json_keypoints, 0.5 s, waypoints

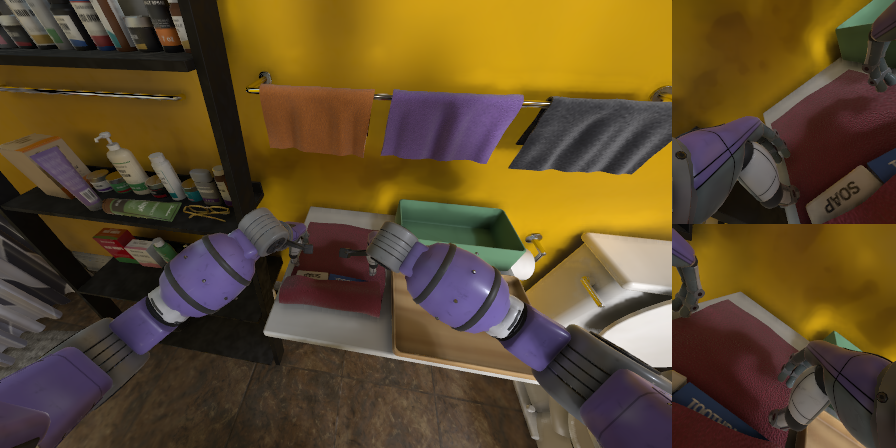R 539 -27 38, 0 0 -100, 100 0 0, 40, tips 15 19 125, 24 75 125, 6 74 125, -10 40 66. L 538 174 38, 0 0 -100, -100 0 0, 41, tips 15 -19 124, 24 -75 125, 6 -75 125, -10 -40 66. Base. Head 9 45. Camera 174 13 534, 70 11 -70, 16 -99 0
{"right": {"points": [539.0, -27.3, 158.5, 508.9, -27.1, 38.4, 569.4, -27.1, 38.5], "thumb": [14.8, 19.0, 124.6], "index": [24.0, 74.7, 125.4], "middle": [6.2, 74.4, 125.0], "ring": [-9.8, 40.4, 65.7]}, "left": {"points": [537.8, 174.4, 157.7, 507.3, 174.4, 37.7, 568.1, 174.4, 37.7], "thumb": [14.9, -18.8, 124.2], "index": [24.1, -74.6, 125.2], "middle": [6.1, -74.6, 124.8], "ring": [-9.9, -40.4, 66.2]}, "base": [0.0, 0.0, 0.000], "head": [0.161, 0.779]}

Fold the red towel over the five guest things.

{"right": {"points": [538.5, -27.8, 146.6, 508.5, -27.7, 26.5, 568.9, -27.6, 26.6], "thumb": [15.0, 18.4, 124.0], "middle": [6.2, 74.1, 125.8], "ring": [-9.8, 40.7, 65.3]}, "left": {"points": [537.7, 173.7, 145.9, 507.1, 173.6, 25.9, 568.3, 173.6, 25.9], "thumb": [14.6, -19.0, 123.9], "index": [24.1, -74.7, 125.2], "middle": [6.1, -75.2, 124.5], "ring": [-10.0, -40.8, 65.4]}, "base": [0.0, -0.1, 0.000], "head": [0.163, 0.779]}
